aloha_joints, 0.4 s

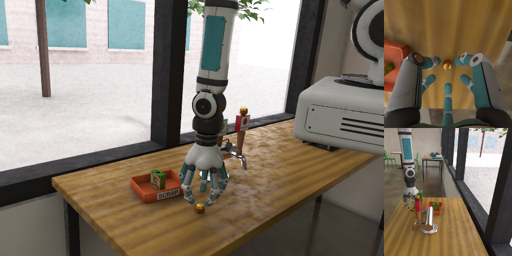R joints -4 48 130 0 2 -107, 404 24 57, 0 0 -100, -35 94 0, 58, tips 0 -37 146, 35 -11 146, 22 30 146, -21 30 146, -35 -12 146. Torso joints 816. Base. Camera 86 707 464, 45 -85 -28, -87 -48 7
[-0.067, 0.836, 2.266, 0.002, 0.037, -1.863, 0.37, 0.000, -0.037, 0.146, 0.035, -0.011, 0.146, 0.022, 0.030, 0.146, -0.021, 0.030, 0.146, -0.035, -0.012, 0.146, 0.816, 0.000, 0.000, 0.000]

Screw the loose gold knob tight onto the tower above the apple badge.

[-0.066, 0.882, 2.241, 0.000, 0.016, -1.859, 0.31, 0.000, -0.032, 0.146, 0.031, -0.010, 0.146, 0.020, 0.026, 0.146, -0.019, 0.026, 0.146, -0.031, -0.010, 0.146, 0.816, 0.000, 0.000, 0.000]
